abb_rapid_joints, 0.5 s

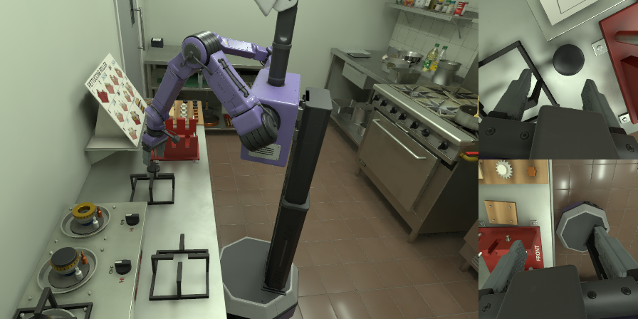R joints 155 84 42 124 60 125 -125, 386 -350 246, 0 0 -100, -87 -50 0, 94. L joints 142 -8 16 109 -3 -27 16, 489 113 82, 16 -4 -99, -29 -96 -1, 70. Torso joints 793. Base. Camera 8 1049 771, 11 -83 -55, -98 -19 9
T_ROB_R: MoveAbsJ [154.6,83.7,42.4,123.7,60.4,125.2,-125.3], vmax, fine, tool0;
T_ROB_R: g_MoveTo 94.0;
T_ROB_L: MoveAbsJ [141.9,-7.9,15.7,109.4,-3.5,-26.7,15.8], vmax, fine, tool0;
T_ROB_L: g_MoveTo 69.8;
Set_torso [793.0];
Set_base [0.0,0.0,0.0];

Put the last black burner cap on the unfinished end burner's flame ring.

T_ROB_R: MoveAbsJ [154.7,83.8,42.4,123.7,60.4,125.2,-125.3], vmax, fine, tool0;
T_ROB_L: MoveAbsJ [134.6,-11.4,15.5,106.3,-5.2,-20.4,14.6], vmax, fine, tool0;
